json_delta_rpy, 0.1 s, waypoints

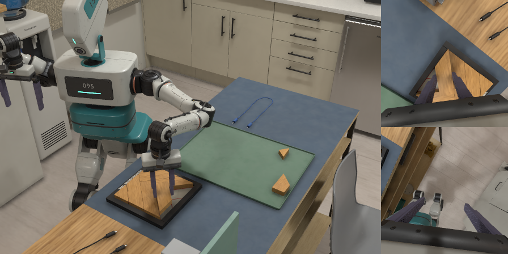R 317 -196 254, 0 0 -100, 0 -100 0, 128. L 506 397 66, 0 0 -100, 37 -93 0, 48. Base. Camera 1632 728 1120, -82 -17 -55, -19 98 -1

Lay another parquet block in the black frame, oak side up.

{"right": {"position": {"x": 0.0, "y": 0.1, "z": 0.1}}, "left": {"position": {"x": -2.1, "y": -0.3, "z": -6.0}, "rotation": {"roll": 0.1, "pitch": 0.1, "yaw": -0.3}, "grip": 0.30}, "base": {"forward": 0.2, "left": 0.0, "turn_left": 0.0}}
